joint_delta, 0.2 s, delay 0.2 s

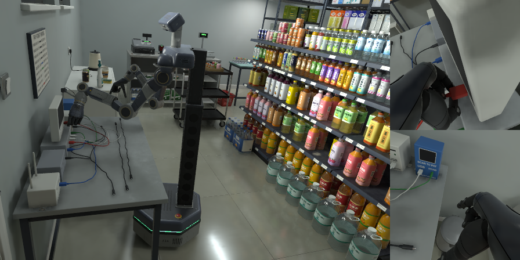R joints 20 17 13 113 31 -103 -12, 440 -271 158, 0 34 -94, 100 1 0, 72, tips 15 -12 123, 15 106 124, 6 44 74, -10 40 66, -21 40 59. L joints -4 44 -13 59 -33 -103 118, 610 249 101, 35 8 -93, 26 -96 2, 0, tips 15 -42 105, 19 -50 107, 7 -44 63, -10 -42 58, -22 -42 52. Torso joints 614. Base. Camera 8 1782 752, -8 -93 -37, -99 4 10

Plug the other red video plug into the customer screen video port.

R500500500500500500500499t500500501i500500500m500500500r500500500l500500499 L501504501499500502499520t502519501i498481500m499501512r500501506l501502504
